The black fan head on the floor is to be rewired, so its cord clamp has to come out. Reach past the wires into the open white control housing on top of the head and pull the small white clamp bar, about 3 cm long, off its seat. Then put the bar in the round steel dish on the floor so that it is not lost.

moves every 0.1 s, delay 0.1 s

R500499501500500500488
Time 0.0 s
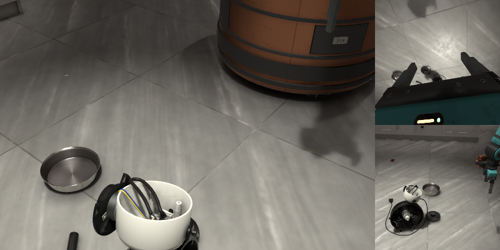C537 R580580426500600500578500438110

R493500496500504500500
R483503489499509499477
R471505481499516499500
R462508475498521499488
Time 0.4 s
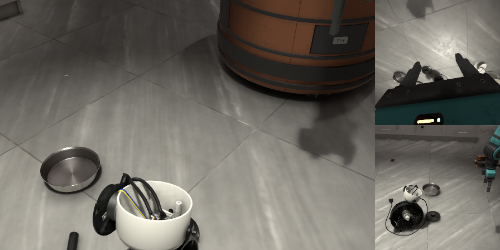C537 R576581424501600500574499433086

R456508471498524499500
R453508469498525499487
R452507469498525499500
R452507469498526499488
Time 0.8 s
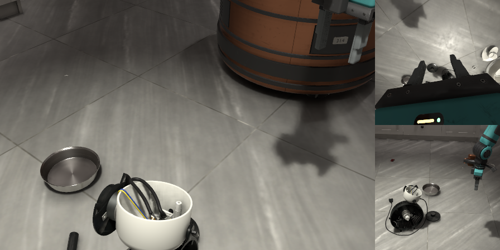C537 R563584415502600498554497416061

R452506468497526499500
R451506468497526499488
R451505469497526499500
R451505469498526499488
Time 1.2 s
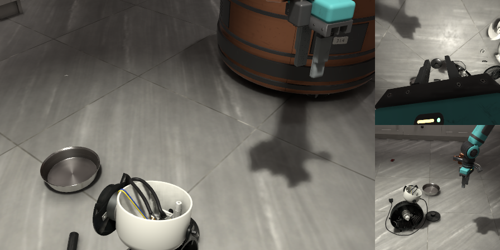C537 R548586405502600495529494405037

R451505469498526499500
R451505469498526499487
R451505469497526499500
R451505469497526499500
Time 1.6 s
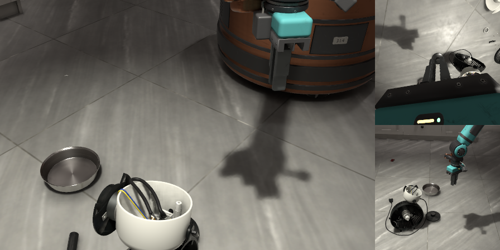C537 R533588395502600493502493400012

R451505469497526499500
R451505469498525499500
R451506468498525499500
R451507468498525499500
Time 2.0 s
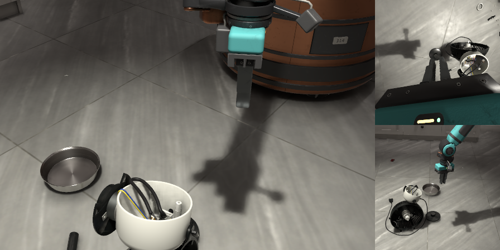C537 R518590386501600490475491404012

R452509468498526499500
R453511468497526499500
R456515469498521499500
R460520470
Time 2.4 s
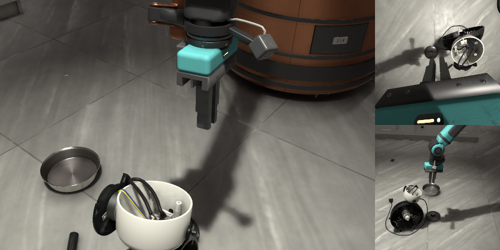C537 R504594376499599488451489414012

R467523475
R477525480499502500500
R486521487499501500500
R493515492
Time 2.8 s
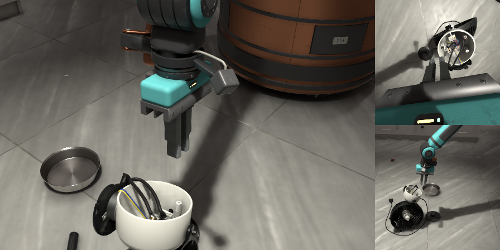C537 R495602369499599488446489416012

hold
R499503499
hold
hold
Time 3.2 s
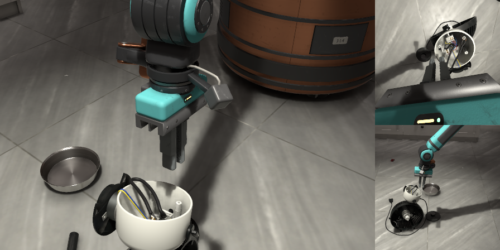C537 R494604368499599487446489417012

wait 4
R500497501
hold
R500496501
hold
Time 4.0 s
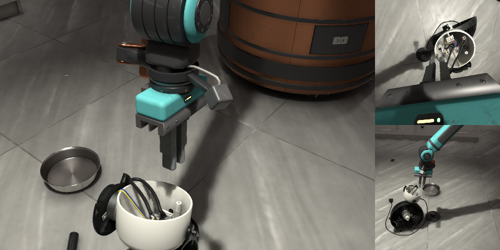C537 R494604368499599487446489417012

hold
hold
R500500500
R497505497
R495513493501500499500
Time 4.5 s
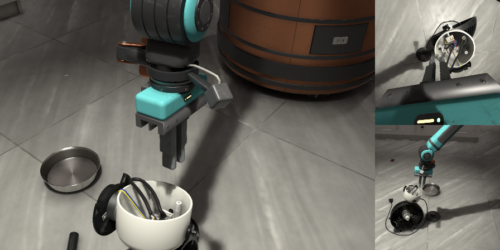C537 R494604368499599487446489417012

R494520490
R494526489
R495529490
R496530491
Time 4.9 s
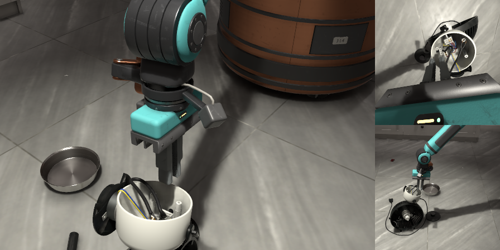C537 R493611364500599489446490417012

R496529492
R497528493
R497523494
R497520494
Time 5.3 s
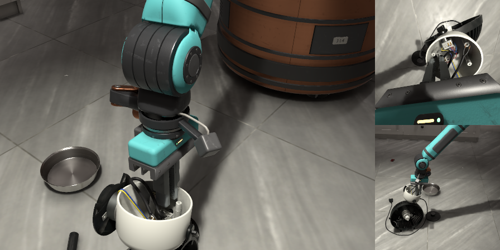C537 R492621362500599489446490417012

R497515494
R496516495
R497517496
R498517497
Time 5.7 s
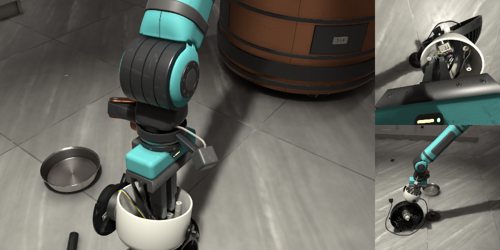C537 R490623360499599487446489417011

R499516498
hold
R500505500
R501495502
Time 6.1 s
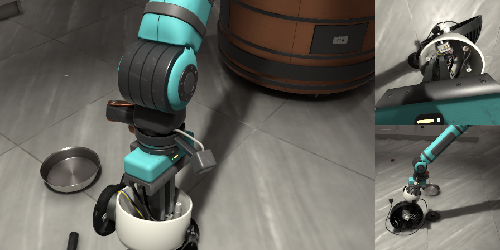C537 R490623359499599487446489417011

R502493505501501500500
R504492506500501500500
R505495507499500501500
R505499507499500501500
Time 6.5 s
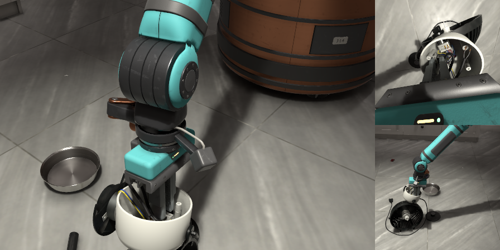C537 R491622360499599487445489417012

R503503504499500501500
R501508502
R500513500499500500500
R500517500499500500500
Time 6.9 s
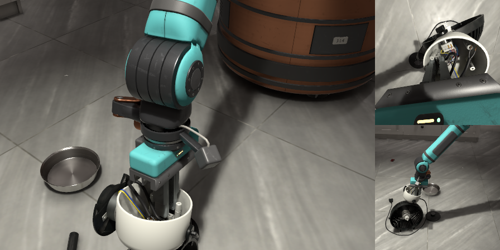C537 R491623361498599486445487417012

R501518501499500500500
R501518501
R502517502500500500500
hold
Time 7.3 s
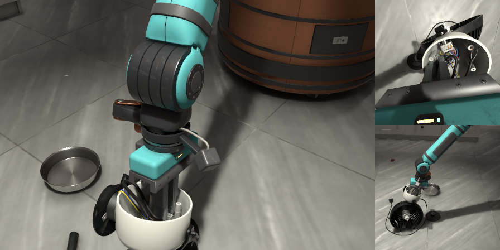C537 R491625360497599484445485418012

hold
hold
hold
R501510501502500499497
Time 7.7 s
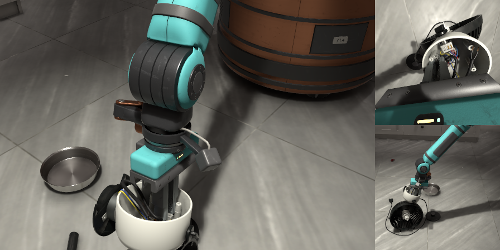C537 R491625361496598483445484418012

R500506501
R500505500502500498497
hold
hold
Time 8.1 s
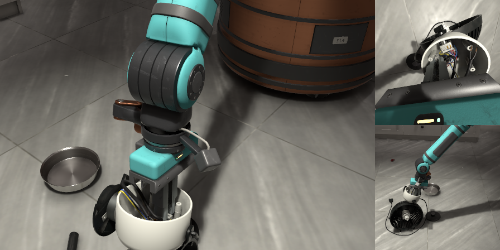C537 R491624360497599484445485418009

hold
R501503502501500500497
R501499502
R501496503
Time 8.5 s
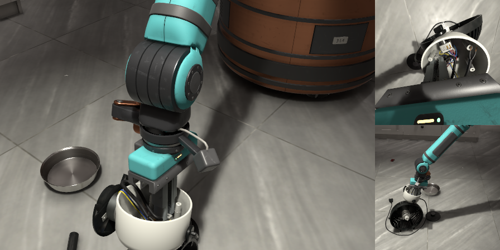C537 R491624360497599484445485418008

R502492503
R502486505
R502478505
R502471507
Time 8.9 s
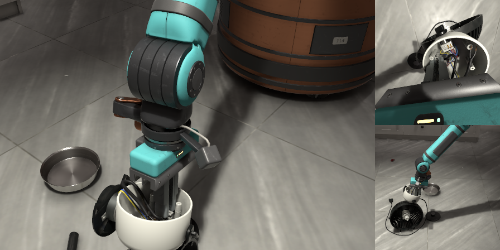C537 R491622361497599485445486418008

R503467508
R504466510
R504467510
R504471509
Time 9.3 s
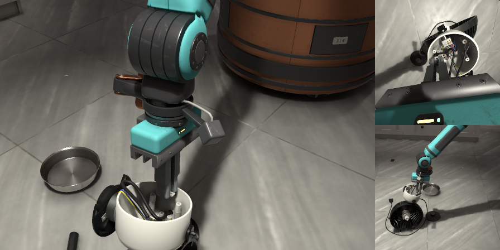C537 R492612364497599485445486418008

R503476507
R502484505
R501491503
hold
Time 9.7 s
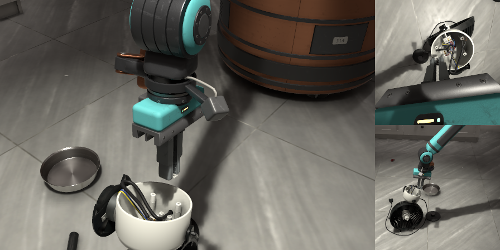C537 R493607366497599485445486418008

hold
hold
R491496511501500499500
R481494523
R467495539502500499500
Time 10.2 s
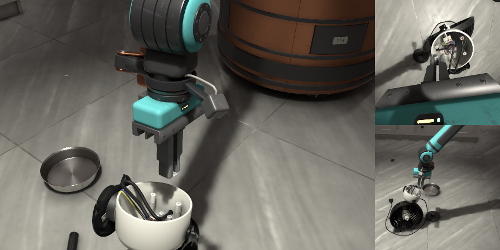C537 R492606367497599485445486417008

R458497550503500499500
R453503558504500500500
R450507561504500500500
R450512562504500500500
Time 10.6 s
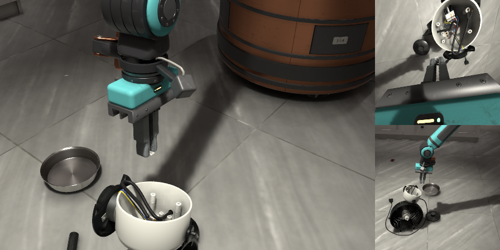C537 R480606381498599488445489417008

R450517561504500499500
R450523560504500499500
R451528559504500499500
R453532558504500500500
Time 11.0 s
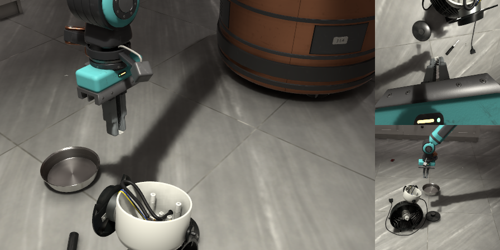C537 R464612399499600492445493417008

R454535556504500500500
R455539555504500500500
R457543554504500500500
R459547551504500500500
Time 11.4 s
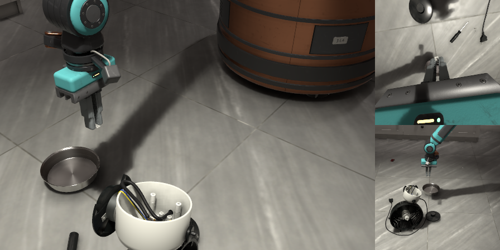C537 R450623416500600496445496416008

R461550549504500500500
R462554545
R464558543
R467561539
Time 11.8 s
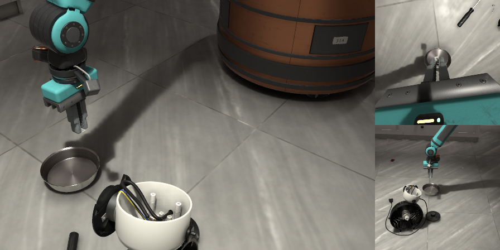C537 R438639431500600499445500416008

R471563536
R475561529
R480556525
R485547518
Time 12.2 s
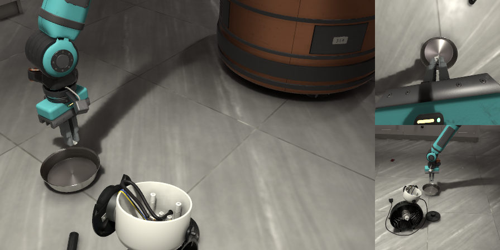C537 R429658442501600500445500416008

R490538513
R494525507
R498515504
R499506501
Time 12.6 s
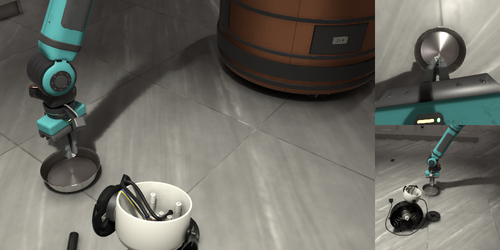C537 R426670446500600500445500416008

hold
R500500500
hold
hold
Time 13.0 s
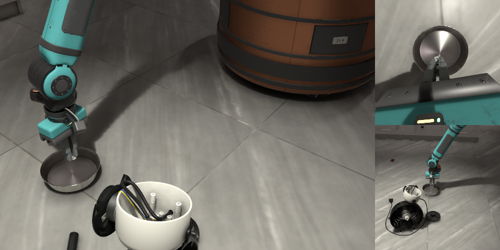C537 R426671446500600500445500416008

R500509500
R500519500
R500528500
R500530500
R501526500
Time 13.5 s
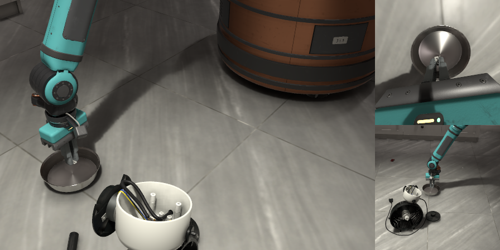C537 R426677446500600500445500416008

R500519500
R500511500
hold
hold
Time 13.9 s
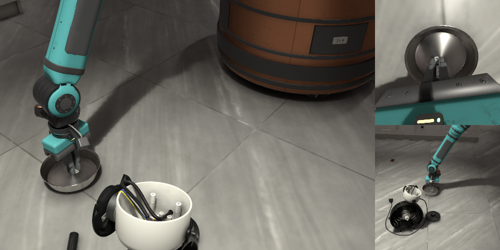C537 R426684446500600500445500416008

R500499500
hold
hold
R500499500500500500519
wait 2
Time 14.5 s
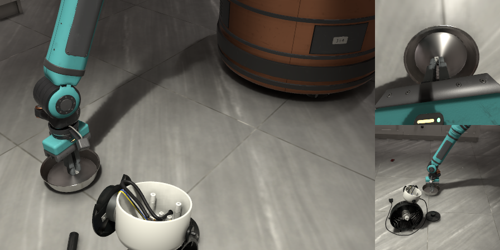C537 R426684446500600500445500416026

hold
R500495500500500500511
R500488500
R500476500500500500517
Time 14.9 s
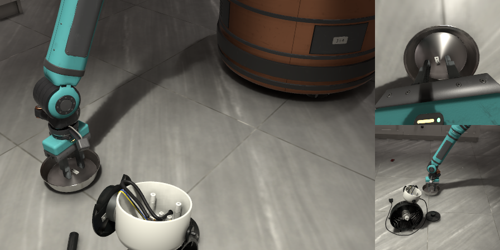C537 R426684446500600500445500416038

R500461500
R500447500500500500516
R500436500
R500433500500500500506
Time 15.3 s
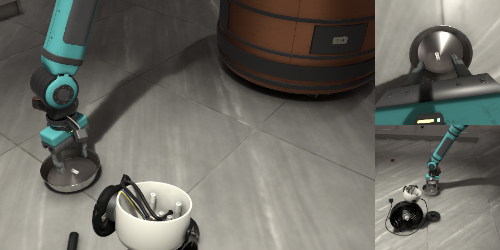C537 R426673446500600500445500416071

R500437500
R501451501
R501469501
hold
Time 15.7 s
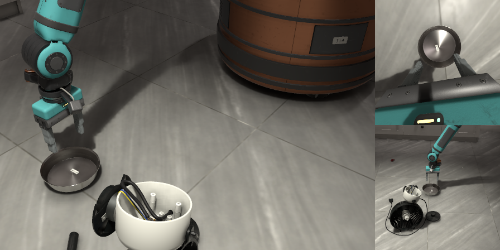C537 R426655446500600500445500416077

hold
hold
hold
hold
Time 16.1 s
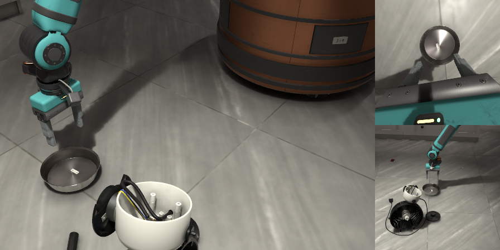C537 R426653446500600500445500416077

hold
hold
hold
hold
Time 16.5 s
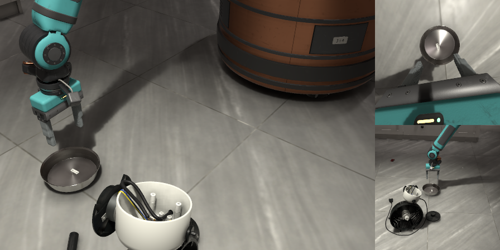C537 R426653446500600500445500416077

hold
hold
hold
hold
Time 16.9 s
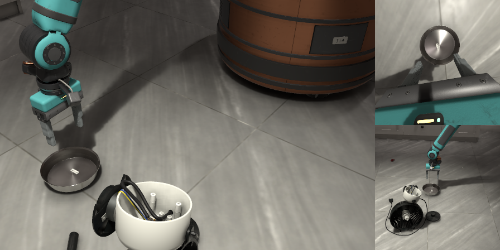C537 R426653446500600500445500416077

done
